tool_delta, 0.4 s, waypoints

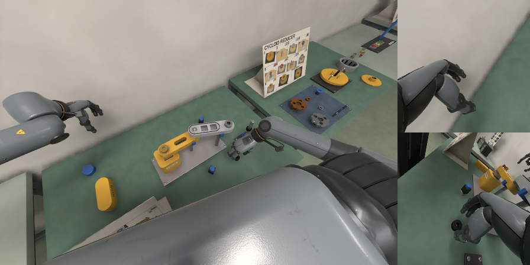R 202 661 276, 0 100 -1, -96 0 -28, 47, tips 17 15 123, 26 79 125, 6 79 124, -13 40 67. L -422 467 343, 1 100 0, 17 0 -99, 69, tips 17 -4 124, 27 -89 125, 6 -89 125, -13 -41 67. Base. Camera 711, 0 85 53, 100 0 0

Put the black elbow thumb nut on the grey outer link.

R501500501500500500501t500500500i500501500m500500500r500500500 L500500500t500500501i500500500m500501500r500500500 B500500500
